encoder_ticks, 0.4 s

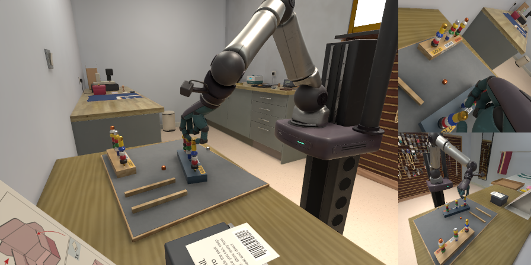R joints -5 33 27 91 -54 73 117, 555 102 122, -1 0 -100, 42 -91 -1, 13, tips 17 27 107, 17 66 108, 6 43 71, -10 41 61, -22 40 55. Torso joints 659. Base. Camera 703 667 334, -27 -92 -30, -96 29 -2
1989,2426,2351,3084,1430,2875,3383,13,17,27,107,17,66,108,6,43,71,-10,41,61,-22,40,55,659,0,0,2048

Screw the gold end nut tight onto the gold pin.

2209,2315,2459,3274,1340,2419,2896,12,17,28,106,17,67,108,6,43,74,-10,41,63,-22,40,57,659,0,0,2048
